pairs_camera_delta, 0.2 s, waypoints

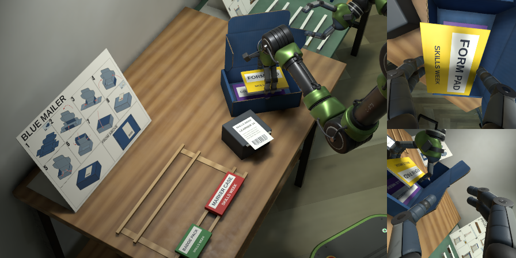R 384 -361 1882, -99 15 -2, -13 -94 -31, 59, tips 0 -39 145, 12 37 146, -12 38 146. L 239 -170 1882, 1 65 76, -20 -74 64, 95, tips 0 56 146, 12 -56 147, -12 -56 147. Base. Camera 1444, 0 -65 -76

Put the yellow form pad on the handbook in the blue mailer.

R: position x=+0 y=+0 z=-1 rotation rx=+0.0 ry=-0.1 rz=+0.0 grip=+1 thumb thumb_x=+0 thumb_y=+0 thumb_z=+0 index index_x=+0 index_y=+0 index_z=+0 middle middle_x=+0 middle_y=+0 middle_z=+0 | L: position x=-4 y=+0 z=+42 rotation rx=+0.6 ry=-0.2 rz=-0.4 grip=-15 thumb thumb_x=+0 thumb_y=-14 thumb_z=+1 index index_x=+0 index_y=+13 index_z=+1 middle middle_x=+0 middle_y=+12 middle_z=+1 | base forward=+0 left=+0 turn_left=+0.0
